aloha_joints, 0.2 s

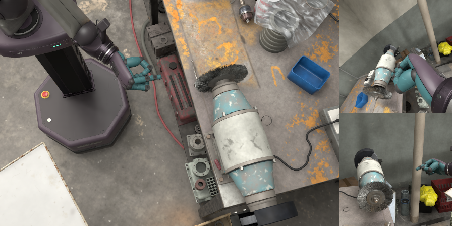R joints -50 19 -2 134 12 -48 73, 399 376 1189, 21 92 -33, 98 -22 0, 0, tips 23 44 80, 17 47 124, 6 44 75, -10 40 66, -22 39 59. Torso joints 807. Camera 813 302 2088, -32 9 -94, 25 97 1
[-0.868, 0.327, -0.034, 2.333, 0.206, -0.829, 1.271, 0.00, 0.023, 0.044, 0.080, 0.017, 0.047, 0.124, 0.006, 0.044, 0.075, -0.010, 0.040, 0.066, -0.022, 0.039, 0.059, 0.807]

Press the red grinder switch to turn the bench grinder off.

[-0.790, 0.503, -0.055, 2.192, 0.092, -0.798, 1.298, 0.00, 0.022, 0.044, 0.080, 0.016, 0.048, 0.125, 0.006, 0.044, 0.075, -0.010, 0.040, 0.067, -0.022, 0.038, 0.060, 0.807]
